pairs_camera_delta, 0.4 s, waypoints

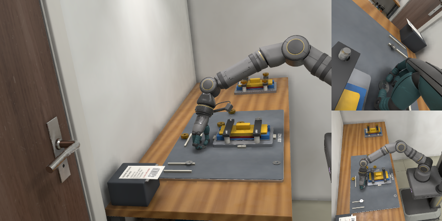R 128 131 1375, 13 94 31, -62 33 -72, 10, tips 14 22 90, 15 54 91, 5 37 62. Base. Camera 1338, -14 -94 -31

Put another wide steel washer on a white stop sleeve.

position x=+0 y=-8 z=-2 grip=-10 thumb thumb_x=+0 thumb_y=+4 thumb_z=-1 index index_x=+1 index_y=-4 index_z=-1 middle middle_x=+0 middle_y=+0 middle_z=-4 | base forward=+0 left=+0 turn_left=+0.0
